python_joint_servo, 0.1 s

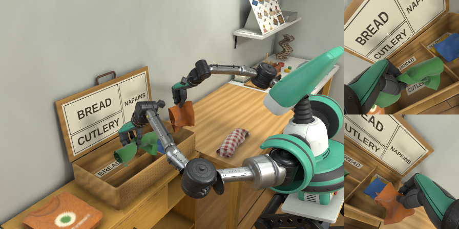R joints 127 10 -87 74 73 -87 67, 618 43 1062, 4 -1 -100, 100 -7 4, 0, tips 15 38 124, 19 53 126, 2 49 126, -13 47 122, -28 49 109. L joints 111 60 -77 85 79 -79 24, 632 330 988, -8 0 -100, -100 3 8, 0, tips 15 -35 125, 19 -51 126, 4 -49 126, -12 -48 122, -27 -49 109. Torso joints 152. Base. Camera -155 1133 1712, 53 -71 -46, -80 -60 0
right.servo_j([2.219, 0.180, -1.527, 1.288, 1.278, -1.524, 1.166])
right.gripper.move(0.000)
right.move_thumb(0.015, 0.038, 0.124)
right.move_index(0.019, 0.053, 0.126)
right.move_middle(0.002, 0.049, 0.126)
right.move_ring(-0.013, 0.047, 0.122)
right.move_little(-0.028, 0.049, 0.109)
left.servo_j([1.936, 1.043, -1.348, 1.486, 1.378, -1.372, 0.413])
left.gripper.move(0.000)
left.move_thumb(0.015, -0.035, 0.125)
left.move_index(0.019, -0.051, 0.126)
left.move_middle(0.004, -0.049, 0.126)
left.move_ring(-0.012, -0.048, 0.122)
left.move_little(-0.027, -0.049, 0.109)
torso.move(0.152)
base.move(0.000, 0.000, 0.000)

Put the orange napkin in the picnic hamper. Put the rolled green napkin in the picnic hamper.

right.servo_j([2.202, 0.116, -1.518, 1.207, 1.279, -1.502, 1.122])
right.move_thumb(0.018, 0.062, 0.114)
right.move_index(0.020, 0.038, 0.120)
right.move_middle(0.004, 0.040, 0.121)
right.move_ring(-0.013, 0.048, 0.122)
right.move_little(-0.027, 0.050, 0.109)
left.servo_j([1.920, 1.051, -1.350, 1.472, 1.380, -1.363, 0.391])
left.move_thumb(0.018, -0.062, 0.114)
left.move_index(0.019, -0.034, 0.119)
left.move_middle(0.005, -0.042, 0.122)
left.move_little(-0.028, -0.049, 0.109)
